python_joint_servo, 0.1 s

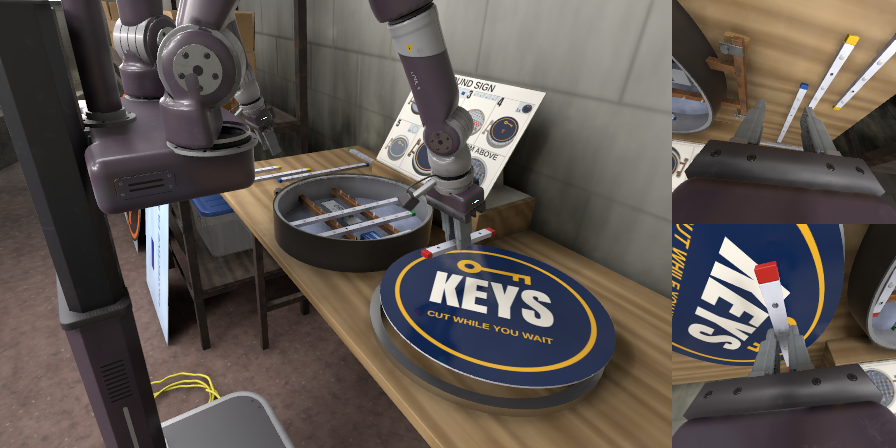R joints 25 19 65 71 40 12 -64, 454 -336 139, 30 0 -95, -1 100 0, 17. L joints 32 -3 87 76 80 11 -109, 377 344 138, 36 0 -93, -2 100 0, 50. Torso joints 874. Base. Camera -115 -806 530, 47 75 -46, 85 -52 2
right.servo_j([0.436, 0.331, 1.129, 1.241, 0.704, 0.211, -1.118])
right.gripper.move(0.017)
left.servo_j([0.564, -0.048, 1.510, 1.324, 1.389, 0.191, -1.903])
left.gripper.move(0.050)
torso.move(0.874)
base.move(0.000, 0.000, 0.000)

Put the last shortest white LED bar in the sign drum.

right.servo_j([0.444, 0.340, 1.126, 1.233, 0.701, 0.218, -1.122])
right.gripper.move(0.000)
left.servo_j([0.554, -0.062, 1.518, 1.328, 1.397, 0.185, -1.901])
base.move(-0.002, 0.016, -0.033)
